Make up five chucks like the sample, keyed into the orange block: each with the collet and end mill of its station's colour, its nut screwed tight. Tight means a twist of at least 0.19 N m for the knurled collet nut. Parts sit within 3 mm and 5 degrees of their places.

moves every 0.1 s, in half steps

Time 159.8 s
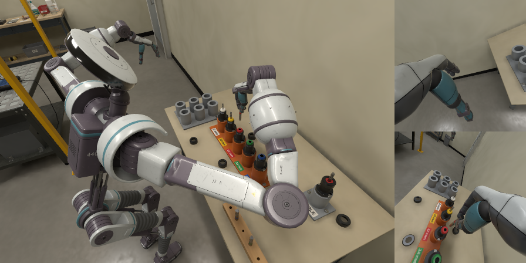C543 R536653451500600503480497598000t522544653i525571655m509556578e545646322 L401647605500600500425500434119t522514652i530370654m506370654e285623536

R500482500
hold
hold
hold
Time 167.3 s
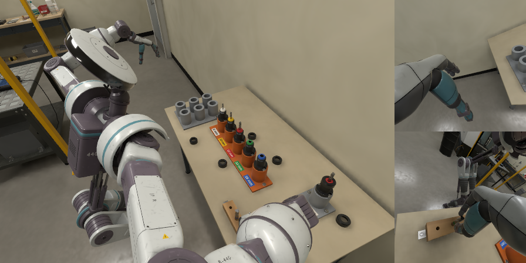C543 R529710324501600500405501532013t521534653i523582655m509554592e480600262 L401647605500600500425500434119t522514652i530370654m506370654e285623536

Rt500501500i500499500m500500501
Rt500501500i500499500m499500500
Rt500499501i500500501m500500501
Rt500503501i500497501
Ri500496500
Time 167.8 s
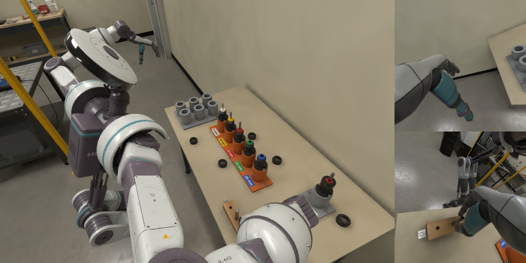C543 R529710324501600500405501532010t521536653i523579655m509554592e481600262 L401647605500600500425500434119t522514652i530370654m506370654e285623536

Rt500505500i501494500
Rt500506500i501494500
Rt500505500i501495500
Rt500502500
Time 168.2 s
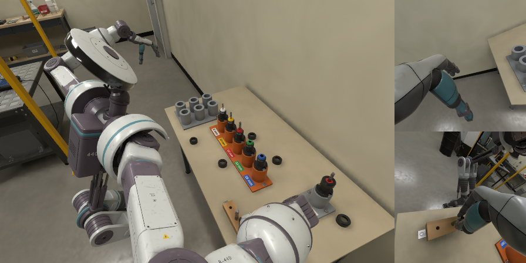C543 R529710324501600500405501532001t522542654i524573655m509554593e480600262 L401647605500600500425500434119t522514652i530370654m506370654e285623536

Rt500504498i500495498m500500499
Rt500509497i501490497m500500496
Rt501513495i502487495
Rt501513496m500500496
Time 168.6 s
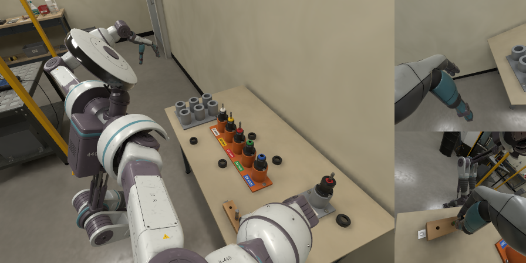C543 R529710324501600500405501532000t521543653i524571655m509554589e481600262 L401647605500600500425500434119t522514652i530370654m506370654e285623536

R500496500i502487496m500500496
R500478500i502488496m500500496
R500458500m500500496
R499446504500502500500
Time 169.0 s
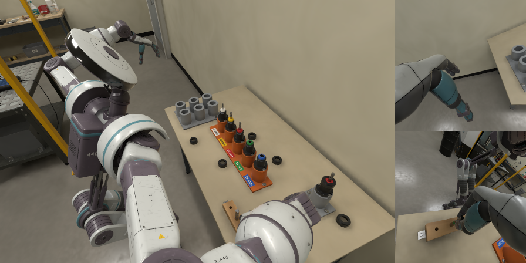C543 R529705324501600500405501532000t521542653i524571655m509554584e479599262 L401647605500600500425500434119t522514652i530370654m506370654e285623536

R500440514500506500500t502513496m500500496
R507434539500514500500e489500496
R511430567500522502500
R515434589500528502500m500501498
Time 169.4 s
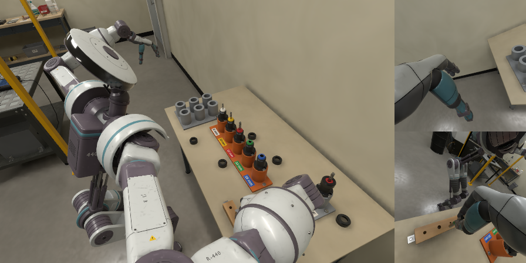C543 R530690334500600500410500543000t521543653i524571655m509554581e477598261 L401647605500600500425500433119t522514652i530370654m506370654e285623536

R516440597500528502500
R515446601502528500500
R515448603502528500500
R515448603502528502500
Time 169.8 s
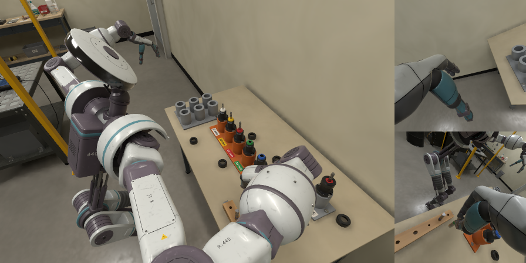C543 R533679355500600499421501561000t521543653i524571655m509555579e484601263 L401647605500600500425500434119t522514652i530370654m506370654e285623536

R518450605504528501500
R518450605504528499500
R518450605502528500500
R516450605502528500500
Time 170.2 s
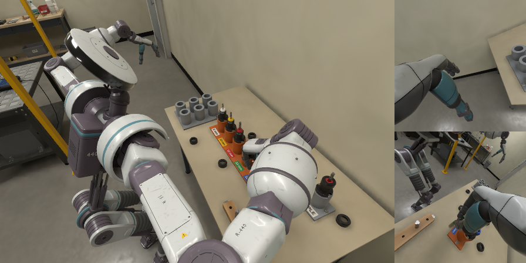C543 R537668377499600499434500575000t521543653i524571655m509555579e495607268 L401647605500600500425500434119t522514652i530370654m506370654e285623536

R516452605504528499500
R516450605504528499500
R518450606504530499500
R518452606504530499500
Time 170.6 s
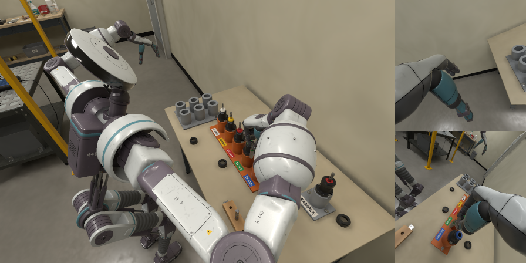C543 R540657399499600500451500587000t521543653i524571655m509555579e510617276 L401647605500600500425500433119t522514652i530370654m506370654e285623536

R518454606502528500500
R518456606502530500500
R518462608504532499500e582582592
R516482595504530499500e562556581
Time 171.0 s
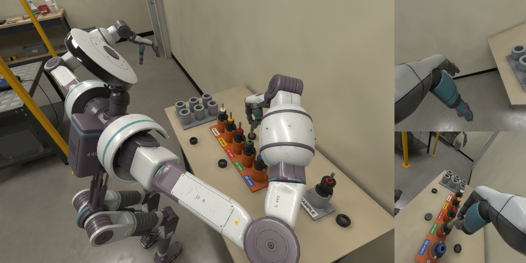C543 R544649420499600501471499596000t521543653i524571655m509555579e529636293 L401647605500600500425500434119t522514652i530370654m506370654e285623536

R511500575502526500500e543536560
R505510542502516500500
R503508516502506498500
R500506500502502498500
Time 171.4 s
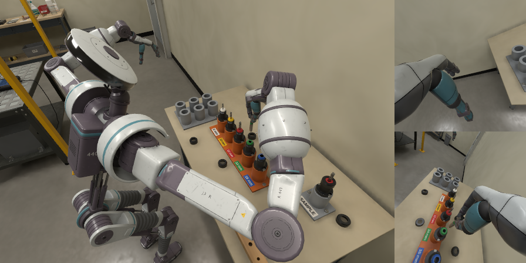C543 R545650428499600501480499598000t521543653i524571655m509555579e534641302 L401647605500600500425500434119t522514652i530370654m506370654e285623536

hold
hold
hold
hold
hold
